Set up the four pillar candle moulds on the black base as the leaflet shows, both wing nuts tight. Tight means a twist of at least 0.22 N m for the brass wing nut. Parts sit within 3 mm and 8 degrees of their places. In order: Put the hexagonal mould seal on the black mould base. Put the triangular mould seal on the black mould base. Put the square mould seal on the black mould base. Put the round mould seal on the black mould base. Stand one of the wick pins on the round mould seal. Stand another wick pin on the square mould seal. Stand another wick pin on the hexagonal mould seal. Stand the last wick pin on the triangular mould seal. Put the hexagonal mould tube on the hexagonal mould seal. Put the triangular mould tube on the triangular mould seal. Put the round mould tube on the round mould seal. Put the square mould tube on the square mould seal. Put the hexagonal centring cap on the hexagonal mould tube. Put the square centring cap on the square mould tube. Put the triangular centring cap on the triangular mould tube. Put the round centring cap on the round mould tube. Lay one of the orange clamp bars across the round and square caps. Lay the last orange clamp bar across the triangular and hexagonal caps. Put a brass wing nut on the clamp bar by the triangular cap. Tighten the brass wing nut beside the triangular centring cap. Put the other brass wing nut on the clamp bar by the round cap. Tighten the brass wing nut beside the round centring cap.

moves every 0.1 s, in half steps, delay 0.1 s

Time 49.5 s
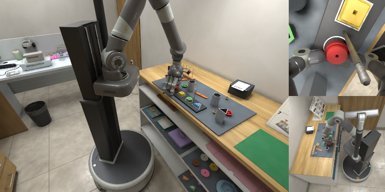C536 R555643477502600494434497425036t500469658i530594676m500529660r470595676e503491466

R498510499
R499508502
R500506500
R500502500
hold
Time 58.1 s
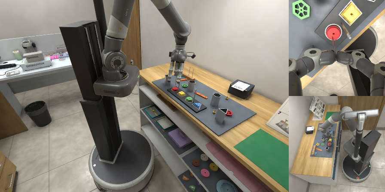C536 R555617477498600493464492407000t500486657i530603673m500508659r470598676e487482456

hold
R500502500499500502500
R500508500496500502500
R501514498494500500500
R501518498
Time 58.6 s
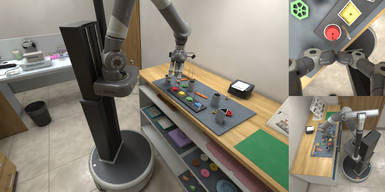C536 R555618476497600491464490407000t500486657i530603673m500508659r470598676e488482457

R498520499
R498516499
R500512500
R500510500
R500510500
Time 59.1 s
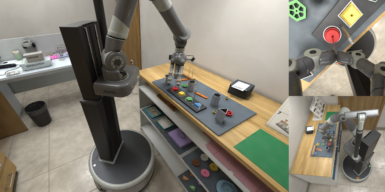C536 R555622476497599490464489407000t500486657i530603673m500508659r470598676e491484458

R500512500
R500514500
R500514500
R498510499
R498506499
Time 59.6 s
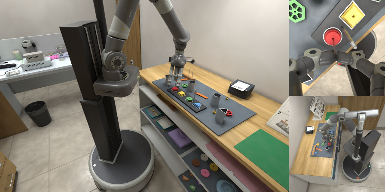C536 R555626476497599490464489407000t500486657i530603673m500508659r470598676e494485460

hold
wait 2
R500500500t500502499i500503498m500497498
R500502500t500499500i500501500m500499500
Rt500498500m500501500
R500498500t500497500m500503500
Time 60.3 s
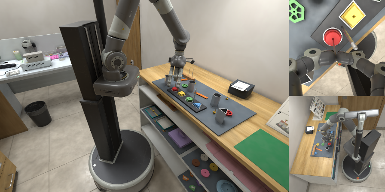C536 R555627476497599490464489407000t500485657i530603674m500508660r470598676e494485460

Rt500496500i500500501m500504500
Rt500493500i500506496m500509500r500508496
Rt500496500i500514491r500515491
Ri500515490r500518488
Ri500512491r500512491
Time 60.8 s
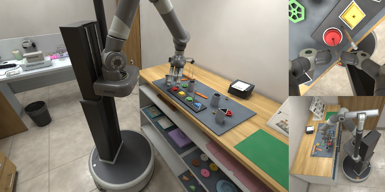C536 R555626476497599490464489407015t500479657i530612667m500517660r470608670e494485460

Ri500508493m500501500r500510492
R500490500t500500501r500509493
R500478500i500505496
R502464507500498500500
R509456518r500502498
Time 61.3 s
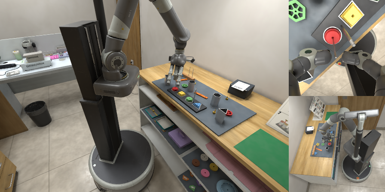C536 R555623476497599490464489407016t500479658i530620662m500519660r470623658e493484459

R517466538500494500500i500505496r500501499
R525482560499490502500
R534496581499488502500i500502498
R542500596502486501500
R544502606503484500500
